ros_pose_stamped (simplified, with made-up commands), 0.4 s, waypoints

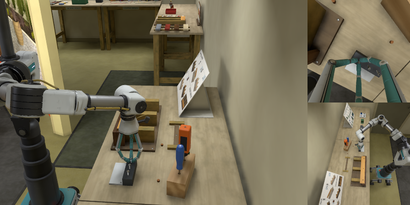R 549 -252 49, 0 0 -100, 0 -100 0, 7, tips 0 -10 199, 8 5 199, -9 5 199. Base. Camera 699 -1232 815, -5 89 -45, 100 4 -2
pose: {position: {x: 0.5486, y: -0.2517, z: 0.0487}, orientation: {x: 1.000, y: 0.001, z: 0.000, w: 0.001}}
gripper: {position: 0.0065}
thumb: {thumb_x: 0.0000, thumb_y: -0.0096, thumb_z: 0.1988}
index: {index_x: 0.0081, index_y: 0.0048, index_z: 0.1991}
middle: {middle_x: -0.0086, middle_y: 0.0051, middle_z: 0.1989}
base: {forward: 0.0000, left: 0.0000, turn_left: 0.000}

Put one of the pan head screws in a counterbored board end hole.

pose: {position: {x: 0.5481, y: -0.2515, z: 0.0745}, orientation: {x: 1.000, y: 0.001, z: 0.000, w: 0.001}}
gripper: {position: 0.0000}
thumb: {thumb_x: 0.0000, thumb_y: -0.0033, thumb_z: 0.1966}
index: {index_x: -0.0001, index_y: -0.0004, index_z: 0.1954}
middle: {middle_x: -0.0014, middle_y: 0.0005, middle_z: 0.1960}
